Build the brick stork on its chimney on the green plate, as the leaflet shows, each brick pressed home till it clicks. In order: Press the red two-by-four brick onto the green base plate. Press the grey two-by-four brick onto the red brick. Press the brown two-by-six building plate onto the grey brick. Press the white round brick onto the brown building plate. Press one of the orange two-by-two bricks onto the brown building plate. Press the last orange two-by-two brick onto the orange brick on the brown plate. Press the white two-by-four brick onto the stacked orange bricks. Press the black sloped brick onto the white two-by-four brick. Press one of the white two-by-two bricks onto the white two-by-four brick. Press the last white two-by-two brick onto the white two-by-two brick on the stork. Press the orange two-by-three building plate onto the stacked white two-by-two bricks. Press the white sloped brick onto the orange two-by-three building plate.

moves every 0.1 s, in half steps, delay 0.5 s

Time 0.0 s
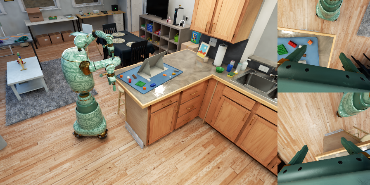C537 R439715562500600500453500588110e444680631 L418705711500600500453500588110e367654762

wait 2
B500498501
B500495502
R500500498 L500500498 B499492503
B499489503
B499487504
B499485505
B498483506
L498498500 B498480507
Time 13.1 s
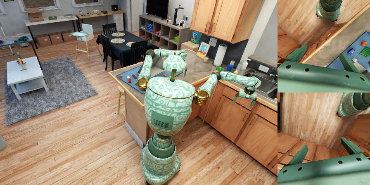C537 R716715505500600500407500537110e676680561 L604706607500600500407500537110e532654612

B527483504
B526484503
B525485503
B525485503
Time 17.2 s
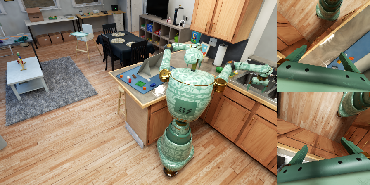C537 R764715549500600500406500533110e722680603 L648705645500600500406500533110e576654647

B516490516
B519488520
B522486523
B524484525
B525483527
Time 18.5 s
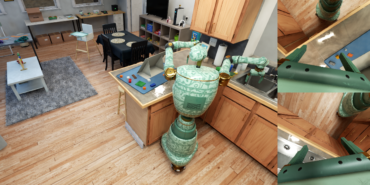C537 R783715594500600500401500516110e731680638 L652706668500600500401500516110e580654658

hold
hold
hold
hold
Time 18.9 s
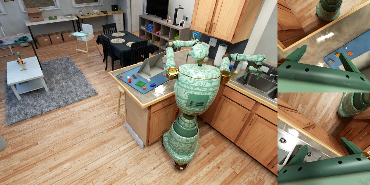C537 R787715605500600500401500512110e733680648 L652706674500600500401500512110e581654661

hold
hold
hold
hold
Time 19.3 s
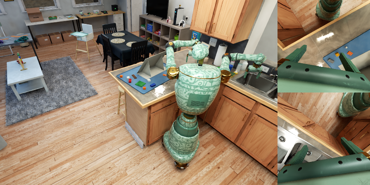C537 R787715606500600500401500512110e733680649 L652705674500600500401500512110e581654661

R500506500e500508503 L500508500e500506503
R499522502e502522507 L499524502e501522506
R499538502e506538509 L499540502e500538510
R499546502e507546510 L499548502e499546514
R500544500e507542510 L500544500e498542513
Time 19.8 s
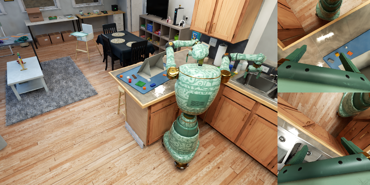C537 R787715606500600500401500512110e733680649 L652705674500600500401500512110e581654661

R500538497e508534509 L500534497e500536510
R499522494e506520505 L499518494e499524504
hold
hold
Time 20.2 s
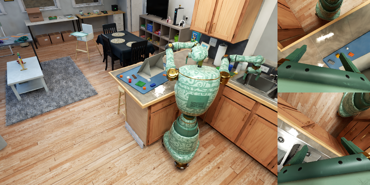C537 R787723606500600500401500512110e734687651 L652714675500600500401500512110e581661663

hold
hold
L500500500
L490502497500500500460
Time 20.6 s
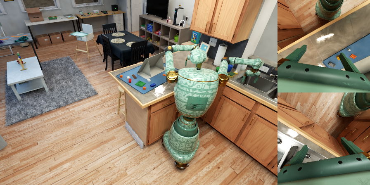C537 R787728606500600500401500512110e736691652 L652718675500600501401500512110e581666664

L471504495500498500460
L444512495500490500460
L415518493500476500480
L394522490500460500500
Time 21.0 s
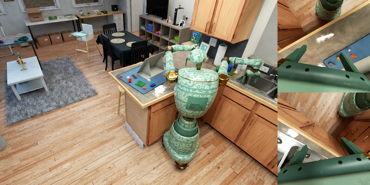C537 R787728606500600500401500512110e736692652 L652718674500600500401500512110e581666664

L381524488500446500500
L374526487499434502500
L374526487499428502500
L374526487500426503500
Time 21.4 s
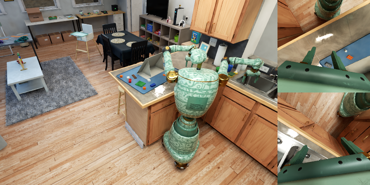C537 R787728606500600500401500512110e736692652 L641721673500600501400500503050e569668664

L374526484500424503500
L373526481499424502500
L373526481499424502500
L375528480500424503500
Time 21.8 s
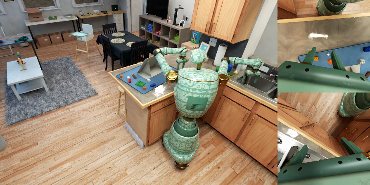C537 R787728606500600500401500512110e736692652 L615726671501600500409501459050e544674657

L375526480500424503500
L373526479500424503500
L373526479499424502500
L376526478499424502500
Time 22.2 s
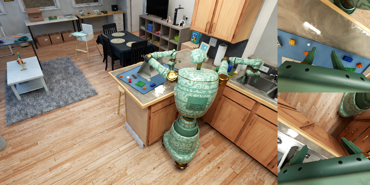C537 R787728606500600500401500512110e736692652 L588732667501600500445500417050e521685641

L375526480500424503500
L377526484500424503500
L374528490499424502500e498534420
L371528497499424502500e499504426
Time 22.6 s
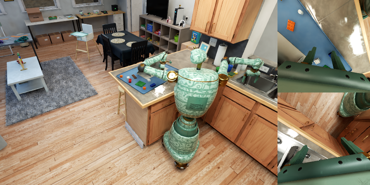C537 R787728606500600500401500512110e736692652 L558739662501600500504500400050e507702619

L371526505500426503500e500486447
L372526516500426503500e499484472
L375526525500424503500e500488497
L375526533500426503500e499494517
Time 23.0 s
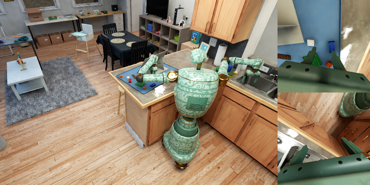C537 R787728606500600500401500512110e736691652 L535745659501600500551499414050e504716599

L375526538500432503500e499494534
L380524539500442503500e499490544
L389522536500456503500e502488554
L409518531502474501500
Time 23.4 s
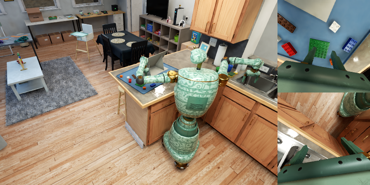C537 R787728606500600500401500512110e736691652 L505751662501600500592499460050e504714592

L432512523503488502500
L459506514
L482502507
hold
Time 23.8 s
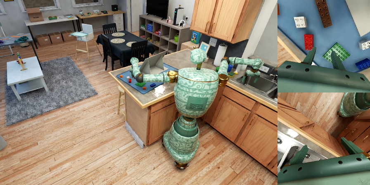C537 R787728606500600500401500512110e736692652 L481757669501600499600499497050e504712601

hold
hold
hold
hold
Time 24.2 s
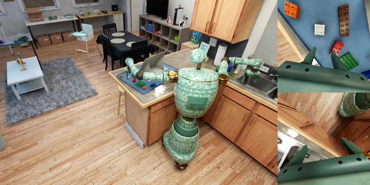C537 R787728606500600500401500512110e735692652 L473758672500600500600500500050e504710607

hold
L514500498500502500493
L530500500500506500500
L547500501500520500500
L559500502500530500500
L553500500500522500500
L538500499
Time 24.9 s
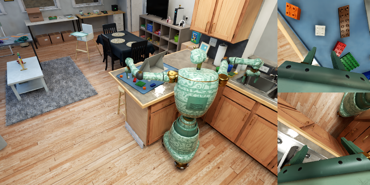C537 R787728606500600500401500512110e735692652 L475758672500600500600500499043e504710607

L520500500
hold
hold
hold
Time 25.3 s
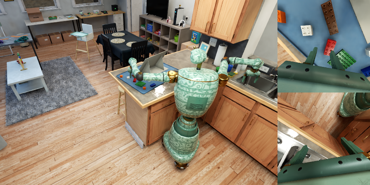C537 R787728606500600500401500512110e735692652 L486758673499600500599501483043e504711603

hold
hold
hold
L501508498
L503520500497500500500
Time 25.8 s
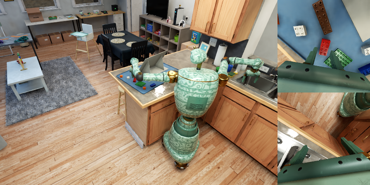C537 R787728606500600500401500512110e735692652 L488759673500600500599500483043e504711603

L502530497
L501536498
L501530498e503510500
L501520498
L500510500
hold
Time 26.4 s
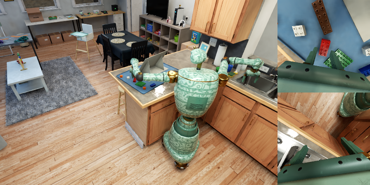C537 R787728606500600500401500512110e736692652 L488762673500600499599500483043e504712603

hold
hold
L500498500500500500460
L500498500500500500460
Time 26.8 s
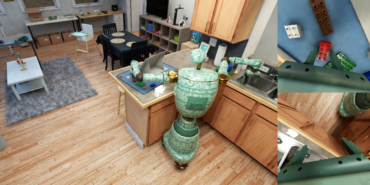C537 R787728606500600500401500512110e735692652 L488767672500600499599500483043e504713603

L501500498500500500460
hold
L500490497
L498470499
L504456495500490500500
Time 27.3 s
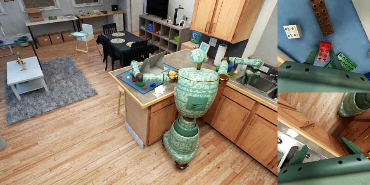C537 R787728606500600500401500512110e735692652 L488767673500600499599500483031e504713603

L513452490500472500500
L522458481500450500500
L529468472500430500500e502512474
L539482462500418500500e502524464
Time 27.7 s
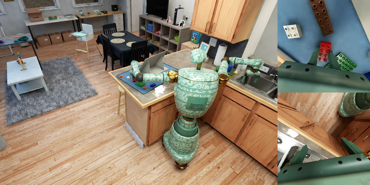C537 R787728606500600500401500512110e735692652 L488766672500600499599500483030e504713603

L550492455500414500500e503522457
L551504453500416500500e505518451
L544512458501420498500e505512454
L531522469500440497500
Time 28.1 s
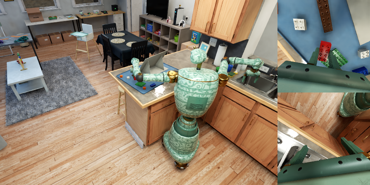C537 R787728606500600500401500512110e735692652 L492756669499600499598501518030e504713599

L518530483498470499500
L506526495500490500500
L502514497
hold
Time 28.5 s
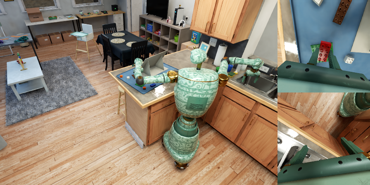C537 R787728606500600500401500512110e735692652 L501756661499600500574501567030e505717589

hold
hold
hold
hold
